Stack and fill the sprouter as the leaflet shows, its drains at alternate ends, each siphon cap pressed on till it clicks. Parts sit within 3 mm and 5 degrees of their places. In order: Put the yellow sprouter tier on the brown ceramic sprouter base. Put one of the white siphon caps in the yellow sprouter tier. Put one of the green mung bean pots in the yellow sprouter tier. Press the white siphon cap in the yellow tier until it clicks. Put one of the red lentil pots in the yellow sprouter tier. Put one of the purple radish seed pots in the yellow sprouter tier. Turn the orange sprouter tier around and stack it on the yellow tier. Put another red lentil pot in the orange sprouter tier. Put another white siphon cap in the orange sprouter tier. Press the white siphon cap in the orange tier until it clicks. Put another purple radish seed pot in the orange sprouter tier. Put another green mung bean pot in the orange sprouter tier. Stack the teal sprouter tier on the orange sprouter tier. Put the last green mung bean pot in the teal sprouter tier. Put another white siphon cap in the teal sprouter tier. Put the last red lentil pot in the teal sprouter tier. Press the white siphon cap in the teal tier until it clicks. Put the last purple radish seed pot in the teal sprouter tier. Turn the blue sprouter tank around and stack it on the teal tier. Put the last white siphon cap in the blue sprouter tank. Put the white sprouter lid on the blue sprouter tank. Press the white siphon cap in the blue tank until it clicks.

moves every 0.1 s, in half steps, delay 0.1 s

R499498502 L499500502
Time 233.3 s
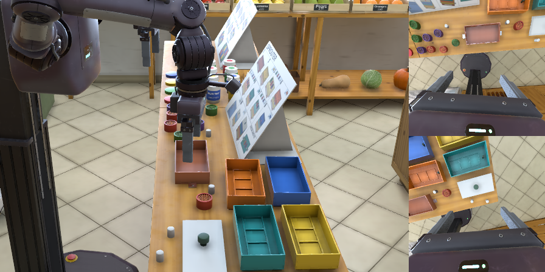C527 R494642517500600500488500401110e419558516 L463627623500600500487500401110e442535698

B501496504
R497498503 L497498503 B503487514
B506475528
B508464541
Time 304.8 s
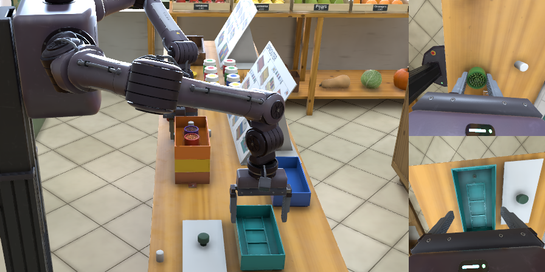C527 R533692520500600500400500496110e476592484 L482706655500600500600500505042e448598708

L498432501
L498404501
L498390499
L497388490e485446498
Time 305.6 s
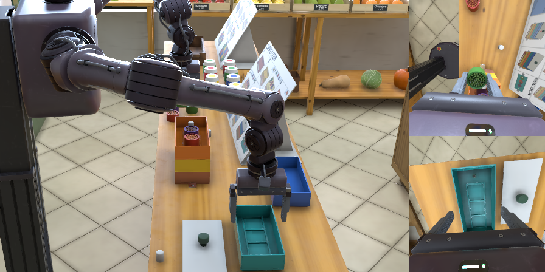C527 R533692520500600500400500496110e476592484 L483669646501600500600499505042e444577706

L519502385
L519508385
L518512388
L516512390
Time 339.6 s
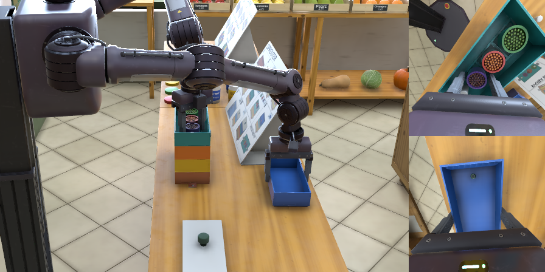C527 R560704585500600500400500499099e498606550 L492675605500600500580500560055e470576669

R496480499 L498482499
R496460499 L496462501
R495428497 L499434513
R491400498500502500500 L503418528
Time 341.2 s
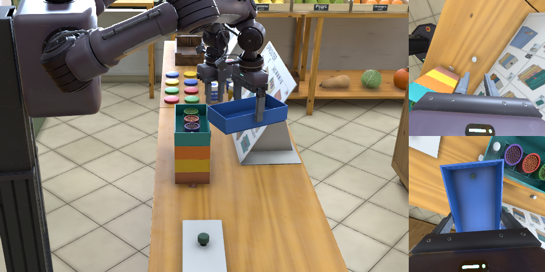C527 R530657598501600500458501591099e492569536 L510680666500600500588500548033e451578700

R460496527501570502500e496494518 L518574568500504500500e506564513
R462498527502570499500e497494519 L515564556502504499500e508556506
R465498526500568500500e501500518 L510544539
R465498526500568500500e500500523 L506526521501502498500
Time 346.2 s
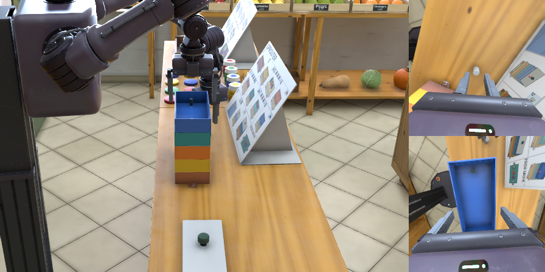C527 R493651609500600500600500504110e487560537 L505698666500600500589500545033e452593704

R509514380500500500460e487512396
R510528381500500500460e484522401
R510538388e481530406
R506544391498500501460e476536411
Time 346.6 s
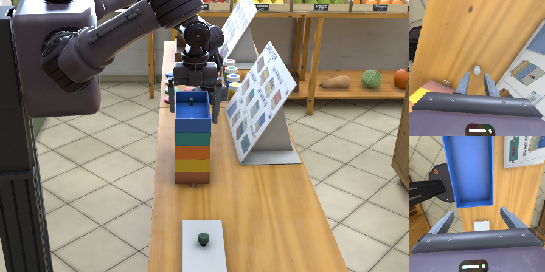C527 R495652585501600501600499504102e483561514 L505698665500600500589500545033e452593704

R507550393498502501460e474542416
R507554395500502500473e469546421
R508560397
R506562399 L498500499
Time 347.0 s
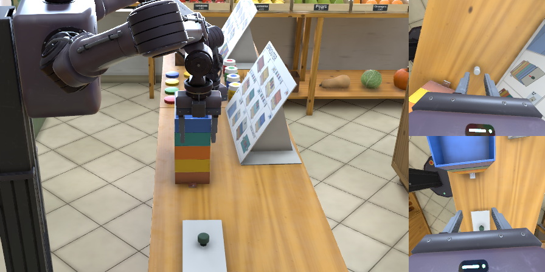C527 R497664561500600501600500503060e476570494 L505698665500600500589500545033e452593704

R507566401
R508566405
R508568407e453578446
R506568407e448584452
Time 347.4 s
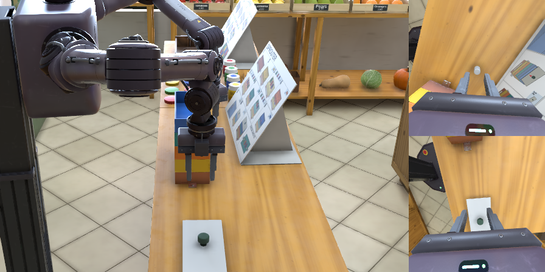C527 R499678539500600501600500503046e466584478 L505698665500600500589500545033e452593704

R506562412e449566464
R505552426e461542477
R504534451e479524489
R502516475
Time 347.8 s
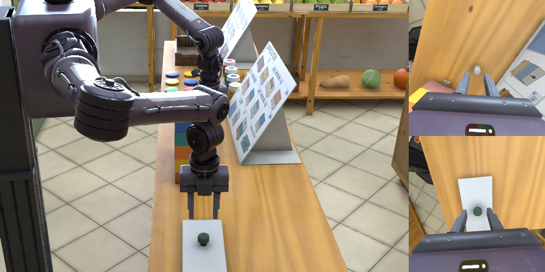C527 R500693520500600501600500503046e454599469 L505698665500600500589500545033e452593704

R501508489
R499504496
R498500499
hold
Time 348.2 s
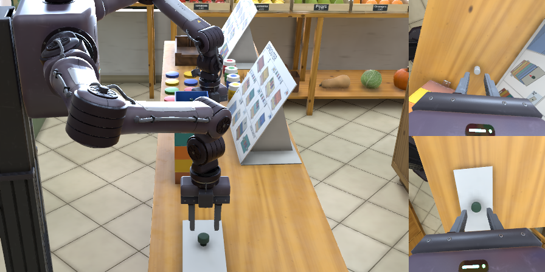C527 R501696516500600500600500503046e452600468 L505698665500600500589500545033e452593704

hold
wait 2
R497498503 L499500502
R497498505 L497500505
hold
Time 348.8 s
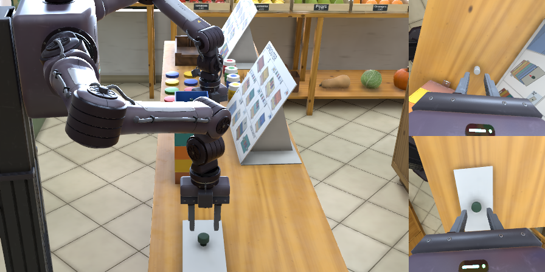C527 R501695516500600500600500503046e452600468 L505698665500600500589500545033e452593704

hold
hold
L499520502
L499542502
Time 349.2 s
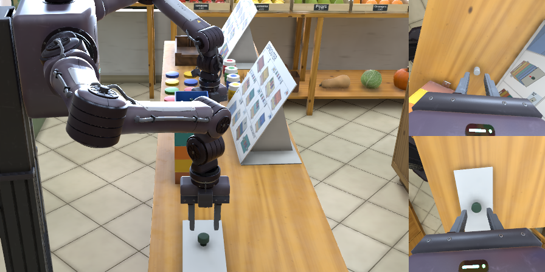C527 R501695517500600500600500503046e452600468 L505698665500600500589500545033e452593704

L497548503
L496540501500500500475
L498522501
hold
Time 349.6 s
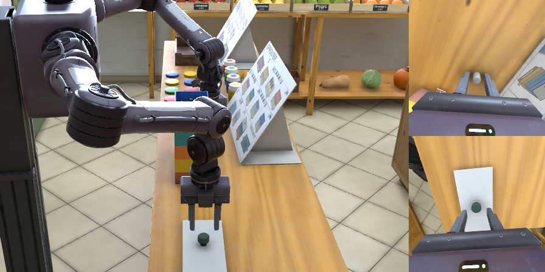C527 R501695517500600500600500503046e452600468 L505708666500600500589500545033e454598703

hold
hold
hold
L498496501
L498482501
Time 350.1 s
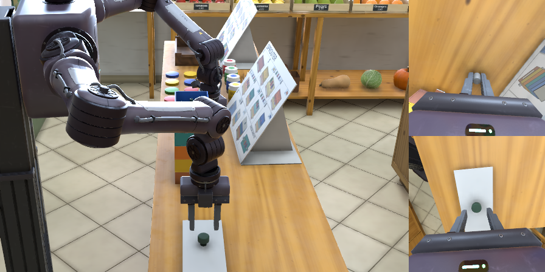C527 R501695517500600500600500503046e452600468 L505708666500600500589500545017e454599702

L498462501
L496432501
L496404501
L496388501
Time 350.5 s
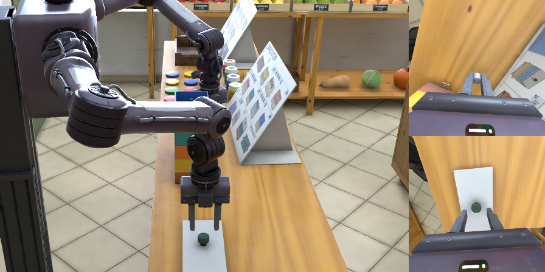C527 R501695517500600500600500503046e452600468 L505697666500600500589499545017e452595704

L496382499e480442503
L493382487498504501500e484436494
L487388474501510502500e488430485
R498498501 L474404449501520502500e494426470
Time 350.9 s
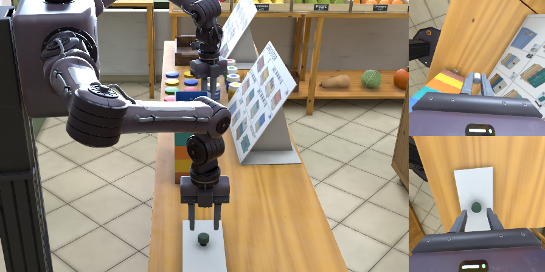C527 R501695517500600500600500503046e452600468 L504672664501600500590499543017e447582706

L463422423501530502500e501434465
L458440412500534500500e506442459
L458454412500534500500e507446457
L463468423498530501500e511462462
